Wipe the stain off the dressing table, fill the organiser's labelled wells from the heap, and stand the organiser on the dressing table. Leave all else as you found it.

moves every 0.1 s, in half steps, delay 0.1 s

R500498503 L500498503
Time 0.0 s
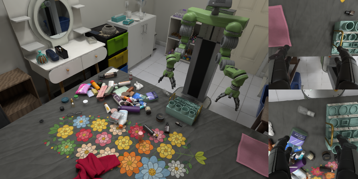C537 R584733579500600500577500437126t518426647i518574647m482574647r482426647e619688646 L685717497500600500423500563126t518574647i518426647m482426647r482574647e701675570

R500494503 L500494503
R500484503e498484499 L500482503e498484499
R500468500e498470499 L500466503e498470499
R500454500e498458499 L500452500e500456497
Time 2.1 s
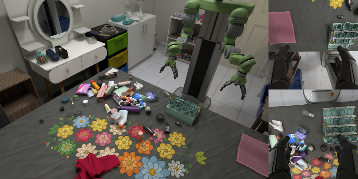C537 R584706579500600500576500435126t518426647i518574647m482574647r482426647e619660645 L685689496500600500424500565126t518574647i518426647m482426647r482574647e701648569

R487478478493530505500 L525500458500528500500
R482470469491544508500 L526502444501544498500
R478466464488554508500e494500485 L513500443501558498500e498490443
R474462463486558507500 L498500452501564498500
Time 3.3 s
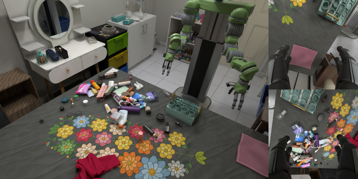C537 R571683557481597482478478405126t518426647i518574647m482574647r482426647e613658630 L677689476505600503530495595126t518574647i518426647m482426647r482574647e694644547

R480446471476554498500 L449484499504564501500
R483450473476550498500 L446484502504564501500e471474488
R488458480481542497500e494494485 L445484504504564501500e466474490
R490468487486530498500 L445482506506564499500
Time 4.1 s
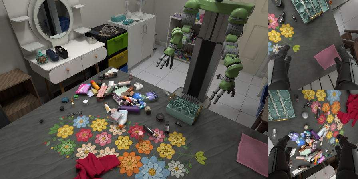C537 R566669548471593475436462433126t518426647i518574647m482574647r482426647e610654622 L654683476509599505595490531126t518574647i518426647m482426647r482574647e680636543

R499498504 L439476520507566501500e462470499
L440478523507564501500
L438474524507564501500
L441474527507564501500
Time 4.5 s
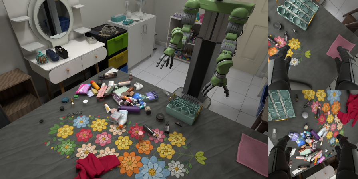C537 R565669548471592475436462433126t518426647i518574647m482574647r482426647e610654622 L641678480511599506598490484126t518574647i518426647m482426647r482574647e673630543

L440472528507564501500
L440472531509564502500
L441472534509564502500
L443472534509564502500
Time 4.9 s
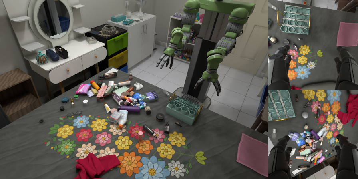C537 R565669548471592475436462433126t518426647i518574647m482574647r482426647e610654622 L629673485513599506580493441126t518574647i518426647m482426647r482574647e665625544

L445470535510562501500
Re497502497 L451470534508560499500e465460510
L462476530507548501500e471468510
L474482525504536501500e479482506
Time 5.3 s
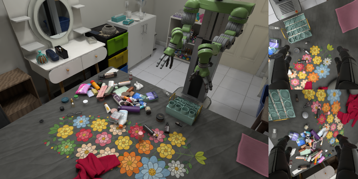C537 R565669548472592475436462433126t518426647i518574647m482574647r482426647e610654622 L617667492516598506544498410126t518574647i518426647m482426647r482574647e656617547

L487490515502520501500
L496494507502508501500
hold
hold
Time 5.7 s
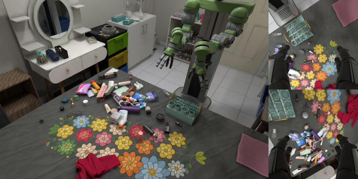C537 R565669548472592475436462433126t518426647i518574647m482574647r482426647e610654622 L614666494517598506535500406126t518574647i518426647m482426647r482574647e655617548

hold
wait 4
R502498504
hold
hold
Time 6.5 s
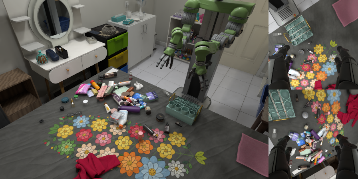C537 R565669548472592475436462433126t518426647i518574647m482574647r482426647e610654622 L615666494516598506535500406126t518574647i518426647m482426647r482574647e655616548

hold
B500499500
B501495498
B503489495
B505482492
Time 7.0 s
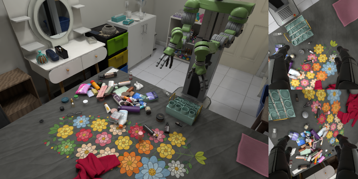C537 R565669549471592475436462433126t518426647i518574647m482574647r482426647e609654623 L614666494516598506535500406126t518574647i518426647m482426647r482574647e654616548

R495500506498500499500 B507476490
B509469487
B511463484
B512458482
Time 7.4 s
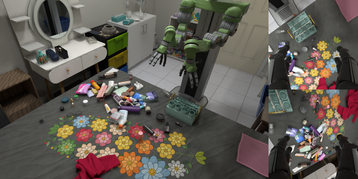C537 R550669558471592476434462435126t518426647i518574647m482574647r482426647e599654629 L597666501516598506532500405126t518574647i518426647m482426647r482574647e642616553

B513453480
B514447477
B515442475
B516439474
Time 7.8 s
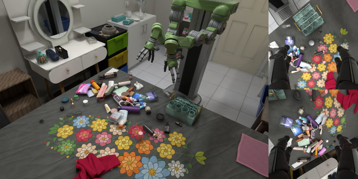C537 R526669575469592478430462439126t518426647i518574647m482574647r482426647e580654642 L569666515517598505526500403126t518574647i518426647m482426647r482574647e618616564

B517435473
B518432471
B519430470
B519429469
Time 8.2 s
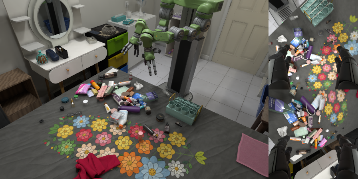C537 R494669600468592480425462445126t518426647i518574647m482574647r482426647e554654663 L532666538517598503518500402126t518574647i518426647m482426647r482574647e586616581

B519427468
B519427469
B519426469
B519427469
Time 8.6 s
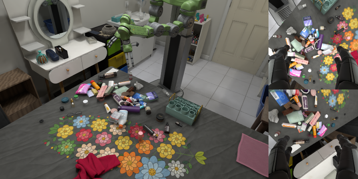C537 R461669631466592483421462452126t518426647i518574647m482574647r482426647e527654688 L493666565518598501509500400126t518574647i518426647m482426647r482574647e551616604

B519429469
B519431470
B518433471
B517436473
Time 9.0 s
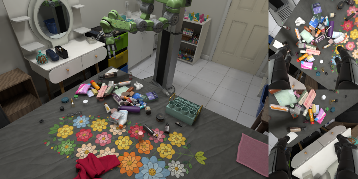C537 R428669668465592486416462460126t518426647i518574647m482574647r482426647e497654721 L454666600518598500499500400126t518574647i518426647m482426647r482574647e512616635

B516440475
B515444476
B513449478
B512454480
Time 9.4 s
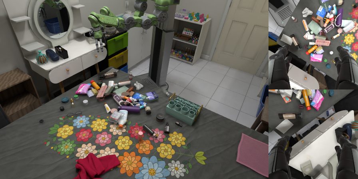C537 R408669697464592489414462467126t518426647i518574647m482574647r482426647e480654745 L429666627518598498492500400126t518574647i518426647m482426647r482574647e488616658

B511459483
B510465485
B509471488
B507478490
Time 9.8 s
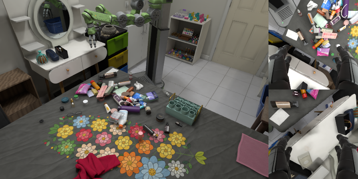C537 R396669714463592490412462470126t518426647i518574647m482574647r482426647e472654757 L415666643518598497488500401126t518574647i518426647m482426647r482574647e477616670

B504485493
B502491496
hold
hold
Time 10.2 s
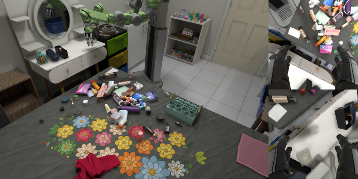C537 R392669722463592491412462472126t518426647i518574647m482574647r482426647e467654765 L409666650517598497486500401126t518574647i518426647m482426647r482574647e470616678

hold
hold
hold
hold
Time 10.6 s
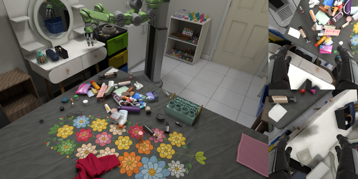C537 R392669721463592491412462472126t518426647i518574647m482574647r482426647e467654765 L409666649517598498486500401126t518574647i518426647m482426647r482574647e470616678

hold
hold
hold
R511516499503496500500t500504500i500496500m500496500r500504500
R521536497505490497500t500510500i500490500m500490500r500510500
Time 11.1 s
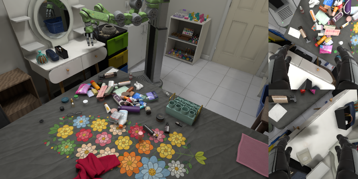C537 R392669721463592491412462472126t518426647i518574647m482574647r482426647e467654765 L409666650517598497486500401126t518574647i518426647m482426647r482574647e470616678

R533564491508484494500t500512500i500488500m500488500r500511500
R543582489509480492500t500510500i500489500m500489500r500511500
R550596487512476492500t500507500i500489500m500489500r500511500
R551598488513474490500t500505500i500489500m500489500r500511500
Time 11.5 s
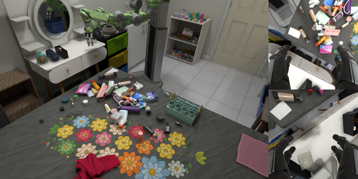C537 R398681719467594492414467461107t518439647i518561647m482561647r482438647e471661766 L409666650517598497486500401126t518574647i518426647m482426647r482574647e470616678

R553602487512474489500t500505500i500489500m500489500r500511500
R553600487509476489500t500506500i500489500m500489500r500511500
R553602487509476489500t500507500i500489500m500489500r500511500
R550600487507476488500t500508500i500490500m500490500r500510500
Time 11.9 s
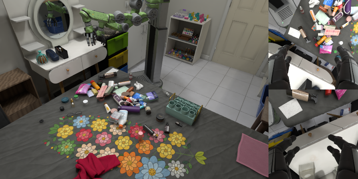C537 R409703716475597495421477443087t518446647i518548647m482548647r482452647e478670768 L409666650517598497486500401126t518574647i518426647m482426647r482574647e470616678

R553600487506476490500t500509500i500496500m500496500r500504500
R553600487506476490500t500509500i500496500m500496500r500504500
R553602487505478488500t500509500
R550600487505478488500t500511499i500478496m500478496r500522496
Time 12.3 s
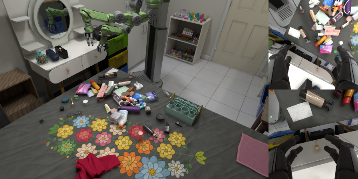C537 R421727713485599498432488428066t518458647i518539647m482539647r482460647e484678769 L409666650517598497486500401126t518574647i518426647m482426647r482574647e470616678

R550600487503478490500t500501500i500499500m500499500r500501500
R551600488502480488500t500499500r500497500
R551596488502482488500t500498500i500510501m500510501
R547588487502484488500
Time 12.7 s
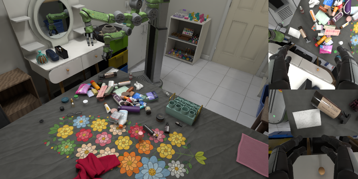C537 R431746710493600499442495419055t518462647i518533647m482533647r482467647e486682769 L409666650517598497486500401126t518574647i518426647m482426647r482574647e470616678

R536570491502486491500
R525548495499490494500
R514524499
hold
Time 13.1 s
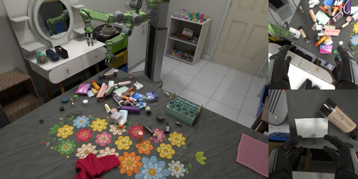C537 R439761708499600501450500413060t518462647i518538647m482538647r482463647e486683767 L409666650517598497486500401126t518574647i518426647m482426647r482574647e470616678

R502498501
hold
hold
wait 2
R502510501500498500500
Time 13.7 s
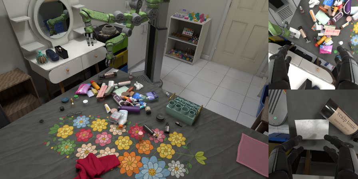C537 R439762708500600500450500413060t518462647i518538647m482538647r482463647e486684767 L409666650517598497486500401126t518574647i518426647m482426647r482574647e470616678

R503524500
R506542499500496500500
R507554501
R504558501500496500500
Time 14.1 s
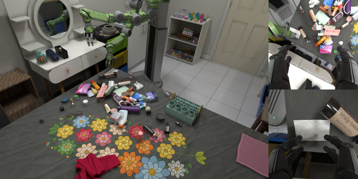C537 R440767708500600500452500413060t518462647i518538647m482538647r482463647e486684766 L409666650517598497486500401126t518574647i518426647m482426647r482574647e470616678

R504554501
R503544500
R502536501
R502526501
